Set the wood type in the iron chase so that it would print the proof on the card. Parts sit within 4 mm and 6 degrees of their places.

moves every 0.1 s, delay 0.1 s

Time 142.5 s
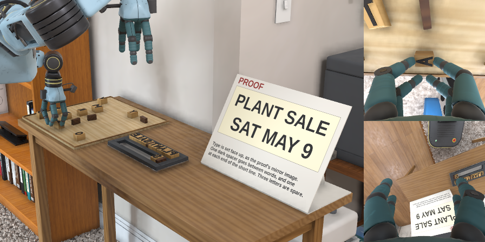C520 R473577587500600500470500595112t519434631i519566631m481566631r481434631e442546521 L387674733495600496565500424029t519523631i519477631m481488628r481512628e318599716

L519469484501511501500i500504499m500495501r500505501
L534477472501519501500t500498499m500496501r500504501
L548487461502527501500t500498500i500504499m500497501r500503501
L557494454502532501500t500497499i500505499m500499500r500501500
L562497451503535501500t500495499i500508498m500503499r500497499
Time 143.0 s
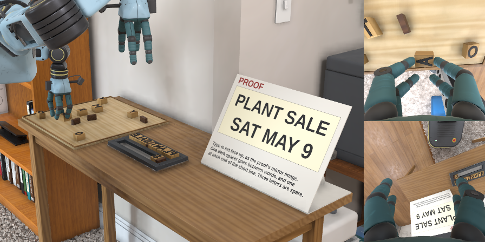C520 R473577587500600500470500595112t519434631i519566631m481566631r481434631e442546521 L398664724493600499548502412031t519523631i519476631m481482630r481519630e328603726

L564499449503536501500
L566499448504537500500
L567499447503537500500
L569498447503538499500
L570498446503538499500t500496499i500507498m500499500r500501500
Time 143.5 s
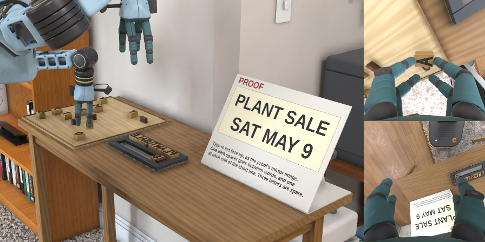C520 R473577587500600500470500595112t519434631i519566631m481566631r481434631e442546521 L423664705492599507502507400030t519523631i519477631m481485629r481516629e360618728

L570498446503538498500i500506499r500501501
L571498446503538498500t500497500m500498501r500502501
L571499446503538497500
L571500445502538497500
L568503447502536496500i500505499m500499500r500501500
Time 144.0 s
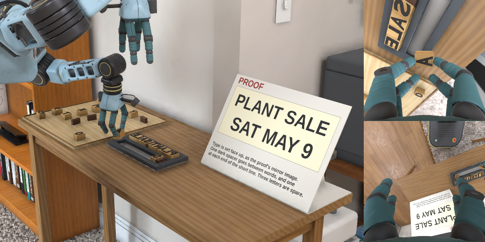C520 R473577587500600500470500595112t519434631i519566631m481566631r481434631e442546521 L448664687497599514458511410030t519523631i519477631m481483630r481517630e385622719

L562506451502533497500t500497499i500504499m500498500r500502500
L551507461501527497500t500498499i500503499
L535506473500520497500r500502500
L520504484
Lt500496499i500507498m500503499r500497499
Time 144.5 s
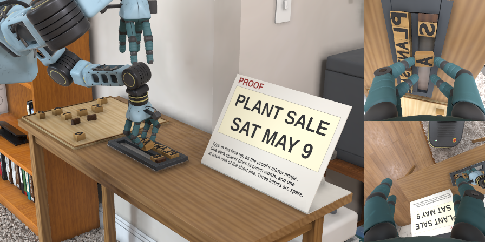C520 R473577587500600500470500595112t519434631i519566631m481566631r481434631e442546521 L471667670505599516426515434031t519523631i519476631m481481630r481519630e406618706

L503501497t500494499i500510498m500505499r500494499
L501500499500501499500t500493498i500511497m500506498r500493498
L500500500m500504499r500496499
Lt500495499i500508498m500501500r500499500
Lt500497499i500506498m500498501r500503501
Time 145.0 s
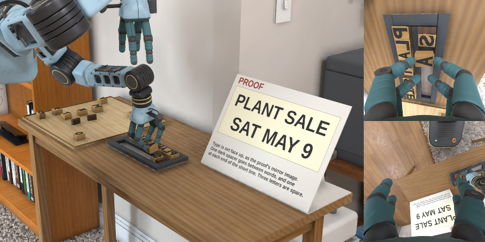C520 R473577587500600500470500595112t519434631i519566631m481566631r481434631e442546521 L473667668508598516423516438029t519522631i519477631m481486629r481514629e407617705

L499503500t500498500i500504499m500496502r500505502
L500509499m500495501
L501513499i500503500m500496501r500504501
L501513498
L499511499t500498499
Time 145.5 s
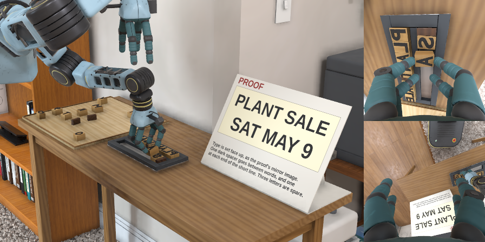C520 R473577587500600500470500595112t519434631i519566631m481566631r481434631e442546521 L474670667508598516423516438031t519523631i519476631m481482630r481519630e407617704

L496507498m500499500
L496505498498501502500r500501500
L498505500494501506500t500497500i500506499m500501500r500499500e505497500
L502505501493500508500t500495499i500508498m500504499r500496499
L504504501494500507500i500510497m500505499r500495499
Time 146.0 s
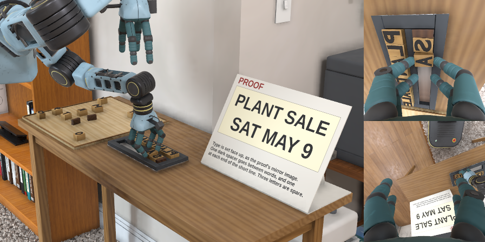C520 R473577587500600500470500595112t519434631i519566631m481566631r481434631e442546521 L473673667503599512422510438030t519522631i519476632m481482630r481519630e408617703

L504502499t500497499i500509497m500503499r500497499
L502500499i500506498m500499500r500501500
Lt500498500i500505499
Li500504499m500497501r500503501
hold
